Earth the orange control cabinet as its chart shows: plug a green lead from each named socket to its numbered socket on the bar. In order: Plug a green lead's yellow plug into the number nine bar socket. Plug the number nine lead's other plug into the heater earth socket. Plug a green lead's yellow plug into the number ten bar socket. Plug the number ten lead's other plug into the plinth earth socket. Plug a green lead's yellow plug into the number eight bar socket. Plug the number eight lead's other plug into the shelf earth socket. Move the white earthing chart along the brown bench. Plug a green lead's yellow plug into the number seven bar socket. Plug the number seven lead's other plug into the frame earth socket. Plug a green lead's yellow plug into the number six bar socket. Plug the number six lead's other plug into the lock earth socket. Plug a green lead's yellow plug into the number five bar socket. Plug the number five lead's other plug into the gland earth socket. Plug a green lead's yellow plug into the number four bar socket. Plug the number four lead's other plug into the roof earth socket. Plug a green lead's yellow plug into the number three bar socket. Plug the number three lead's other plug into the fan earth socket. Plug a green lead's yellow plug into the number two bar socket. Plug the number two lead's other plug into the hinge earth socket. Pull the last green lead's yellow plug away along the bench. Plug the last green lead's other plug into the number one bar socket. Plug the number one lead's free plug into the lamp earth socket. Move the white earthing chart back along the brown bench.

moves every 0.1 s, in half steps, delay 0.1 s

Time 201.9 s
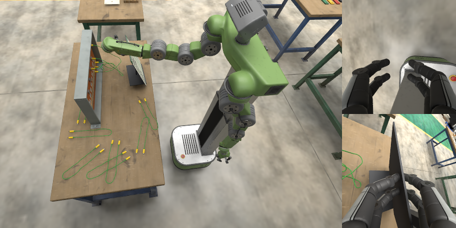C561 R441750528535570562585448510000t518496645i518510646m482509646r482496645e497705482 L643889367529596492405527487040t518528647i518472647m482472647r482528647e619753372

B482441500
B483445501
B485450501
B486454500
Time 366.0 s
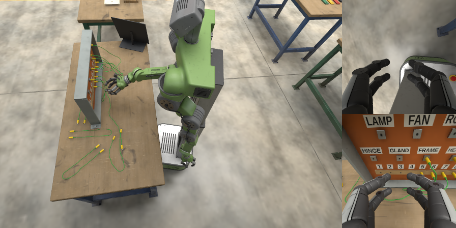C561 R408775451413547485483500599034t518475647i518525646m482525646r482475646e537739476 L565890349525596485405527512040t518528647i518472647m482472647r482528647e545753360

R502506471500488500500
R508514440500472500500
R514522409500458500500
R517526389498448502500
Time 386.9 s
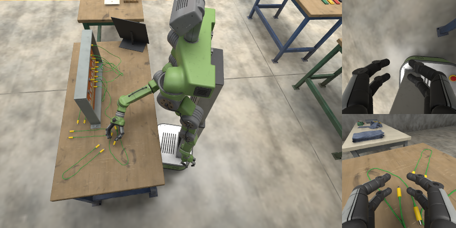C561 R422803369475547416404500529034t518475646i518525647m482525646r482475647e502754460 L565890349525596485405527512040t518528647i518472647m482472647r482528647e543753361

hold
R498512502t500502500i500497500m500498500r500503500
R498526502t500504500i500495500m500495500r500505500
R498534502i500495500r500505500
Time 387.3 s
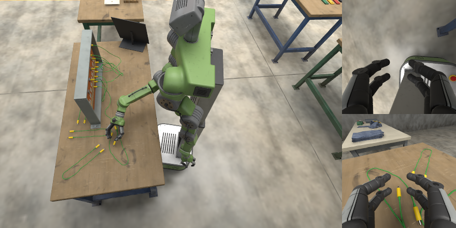C561 R422805369475547415404500529031t518476646i518523647m482524646r482476647e501755459 L565890349525596485405527512040t518528647i518472647m482472647r482528647e543753361

R498538502t500504500m500496500r500504500
R498538502t500507498i500490497m500490497r500511497
R500534502t500501500i500499500m500499500r500501500
R500524502t500504499i500492498m500493498r500508498
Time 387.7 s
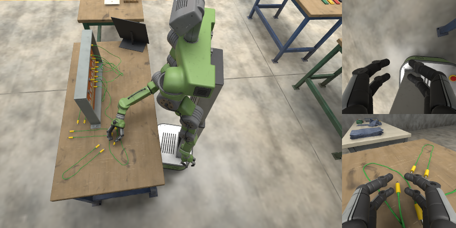C561 R421813369475547415404500529017t518483645i518516645m482516645r482485645e499756458 L565890349525596485405527512040t518528647i518472647m482472647r482528647e543753361

R500514502t500498501i500504501m500503501r500496501
R500506502m500503501
Rt500498501
Ri500502501m500503501
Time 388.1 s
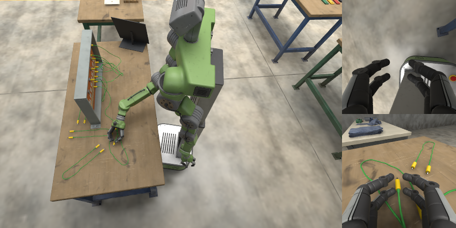C561 R421816369475547415404500529020t518481646i518518646m482517646r482483646e498756458 L565890349525596485405527512040t518528647i518472647m482472647r482528647e543753361

Rm500502501
Rm500502501r500498501
Rm500496500r500503500
Rm500484494r500517493
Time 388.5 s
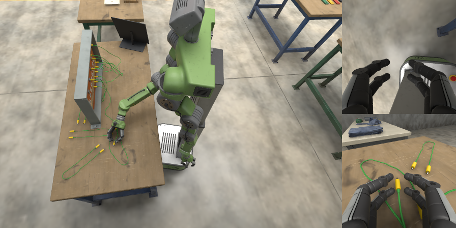C561 R421816369475547415404500529022t518481646i518519647m482519647r482482646e498756458 L565890349525596485405527512040t518528647i518472647m482472647r482528647e543753361

hold
hold
Rr500507497
hold
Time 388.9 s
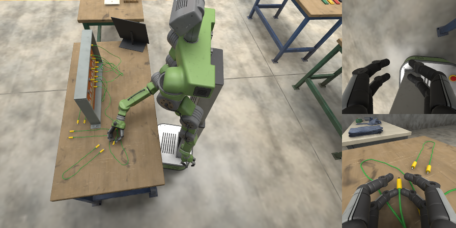C561 R421816369475547416404500529022t518481646i518519647m482510643r482491643e498756458 L565890349525596485405527512040t518528647i518472647m482472647r482528647e543753361

hold
hold
hold
hold
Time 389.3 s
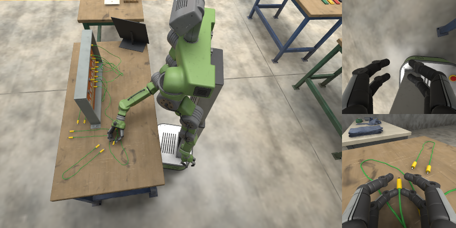C561 R421816369475547415404500529022t518481646i518519647m482510643r482491643e498756458 L565890349525596485405527512040t518528647i518472647m482472647r482528647e543753361

R500490502
R500480502
R500466502
R502454502
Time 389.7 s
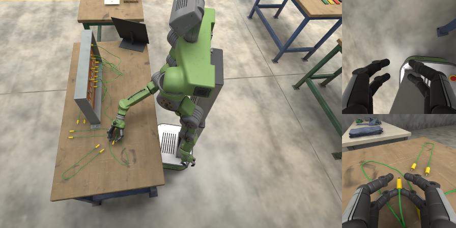C561 R421811369474547416404500529022t518481646i518519647m482510644r482491643e499756458 L565890349525596485405527512040t518528647i518472647m482472647r482528647e543753361

R502454502
R500466502
R500480500
hold
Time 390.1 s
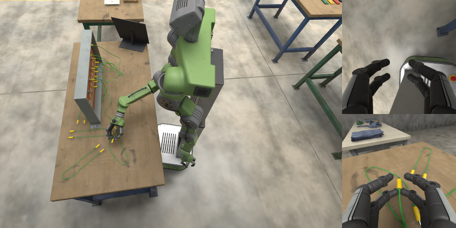C561 R421805369475547416404500529022t518481646i518519647m482510644r482491643e501755459 L565890349525596485405527512040t518528647i518472647m482472647r482528647e543753361

hold
hold
R487486526498512500500
R477474556498528500500
R471462585498542500500
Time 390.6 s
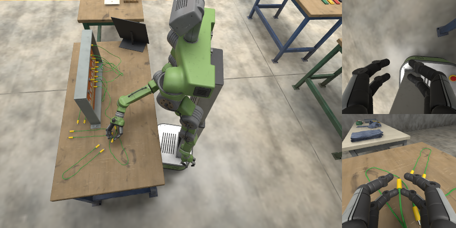C561 R419803372469547417406500534022t518481646i518519647m482510643r482491643e505755462 L565890349525596485405527512040t518528647i518472647m482472647r482528647e543753361

R468454605498552500500
R467450617498554500500
R472452621500554500500
R478454620500552502500
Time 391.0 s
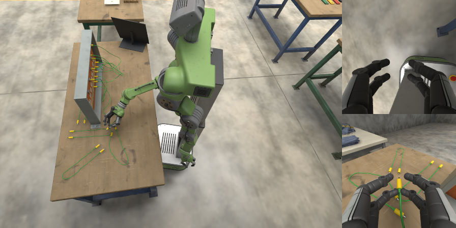C561 R412793395442546432424501565022t518481646i518519647m482510644r482491643e519753470 L565890349525596485405527512040t518528647i518472647m482472647r482528647e543753361

R484456621498550502500
R491458624498550502500
R493458624500550502500
R493460624500548502500
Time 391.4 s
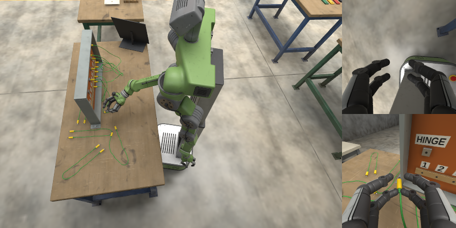C561 R409784421422545457452501588022t518481646i518519647m482510643r482491643e531748475 L565890349525596485405527512040t518528647i518472647m482472647r482528647e543753361

R486460623500546502500
R462466606500542500500e497482494 Le502500500
R438472581500534500500
R433484545502522502500
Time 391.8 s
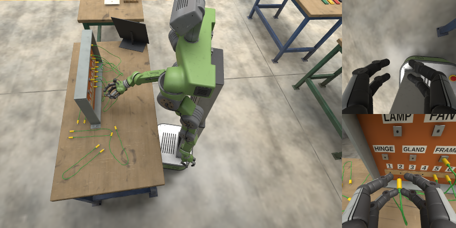C561 R403776445413545482480501598022t518481646i518519647m482510643r482491643e531744475 L565890349525596485405527512040t518528647i518472647m482472647r482528647e543753361

R442494516
R466500503
R488500502
hold
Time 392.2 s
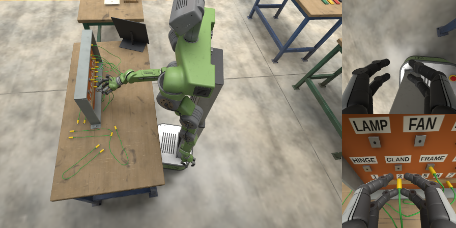C561 R394775449411545488487500599022t518481646i518519647m482510643r482491643e524745473 L565890349525596485405527512040t518528647i518472647m482472647r482528647e543753361

hold
hold
hold
R498502500
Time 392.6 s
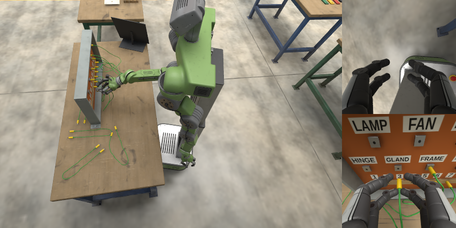C561 R394775449411544488487500599022t518481646i518519647m482510643r482491643e524745473 L565890349525596485405527512040t518528647i518472647m482472647r482528647e543753361

hold
hold
hold
R490500497
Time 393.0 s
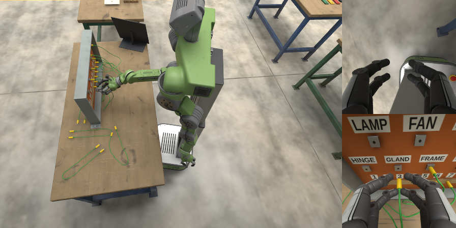C561 R394775449411544488487500599022t518481646i518519647m482510643r482491643e524745473 L565890349525596485405527512040t518528647i518472647m482472647r482528647e543753361

R477502493500502500500
R469502492
R465502495
R469498496
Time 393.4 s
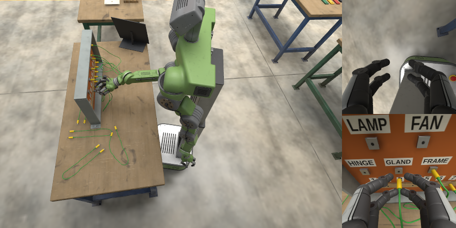C561 R388775447411544489488500599022t518481646i518519647m482510643r482491643e518746472 L565890349525596485405527512040t518528647i518472647m482472647r482528647e543753361

R477498497
R484500498
R488500500
hold
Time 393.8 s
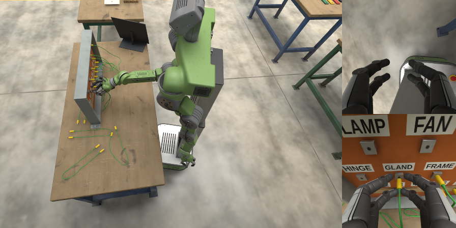C561 R384776447411545489488500599022t518481646i518519647m482510643r482491643e514746471 L565890349525596485405527512040t518528647i518472647m482472647r482528647e543753361

hold
hold
hold
R490498499
R484498498
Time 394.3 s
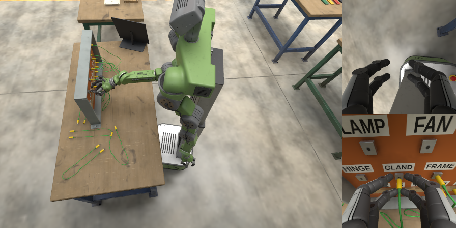C561 R384775447411545489488500599022t518481646i518519647m482510643r482491643e514746471 L565890349525596485405527512040t518528647i518472647m482472647r482528647e543753361

R480498499
R478500499
R475498497
hold
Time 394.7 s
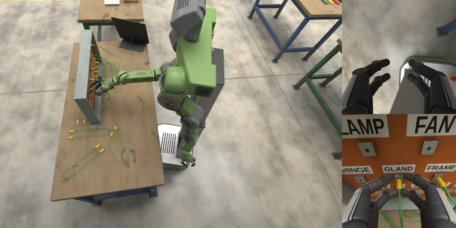C561 R382775447411545489488500599022t518481646i518519647m482510643r482491642e511745470 L565890349525596485405527512040t518528647i518472647m482472647r482528647e543753361

R490502499
R500498502
R506498501
R510500503
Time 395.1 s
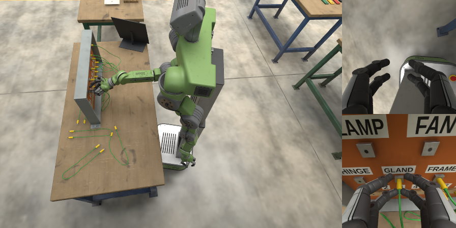C561 R381775446411545489488500599022t518481646i518519647m482510643r482491643e512745470 L565890349525596485405527512040t518528647i518472647m482472647r482528647e543753361

hold
hold
hold
R504500501t500495500i500505500m500516503r500482504
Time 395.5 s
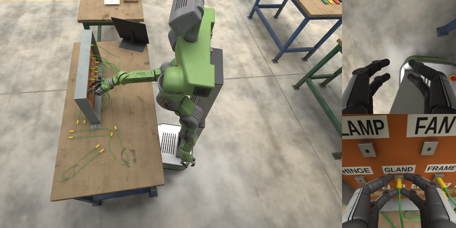C561 R382775446411544489487500599022t518481646i518519647m482510644r482491643e513746471 L565890349525596485405527512040t518528647i518472647m482472647r482528647e543753361

Rt500494500i500506500m500520504r500478504
R506500501m500519503r500479504
R510498503m500506501r500494501
R525496505m500499500r500502500
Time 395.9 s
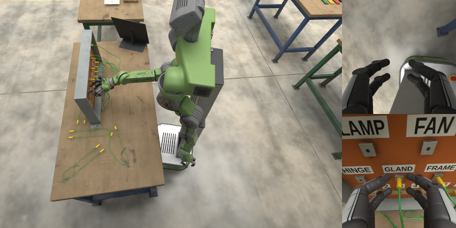C561 R383775447411544489488500599033t518475646i518524647m482528647r482471647e514746471 L565890349525596485405527512040t518528647i518472647m482472647r482528647e543753361

R539492507
R549490507m500498500
R549486507
R539488507
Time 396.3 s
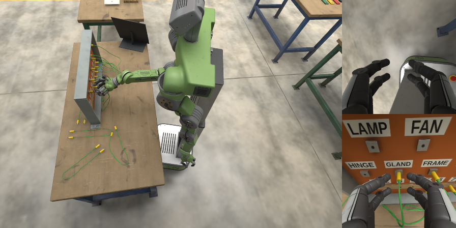C561 R392773448411544489488500599033t518475646i518525647m482526647r482474647e523745473 L565890349525596485405527512040t518528647i518472647m482472647r482528647e543753361

R525492505
R512496502
hold
hold
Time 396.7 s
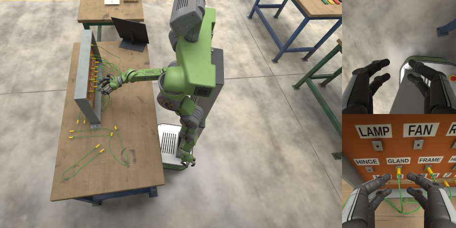C561 R397772449411544489488500599033t518475646i518525647m482526647r482474647e527744474 L565890349525596485405527512040t518528647i518472647m482472647r482528647e543753361

hold
R527500504
R557500506
R579500505e573504520
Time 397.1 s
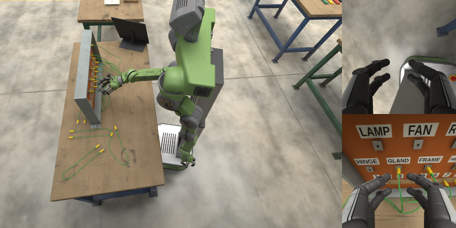C561 R400772449411545489488500599033t518475646i518525647m482526647r482475647e533744475 L565890349525596485405527512040t518528647i518472647m482472647r482528647e543753361

R591500502e580510527
R598500495e584514537 Le506500497
R596500491
R578500492
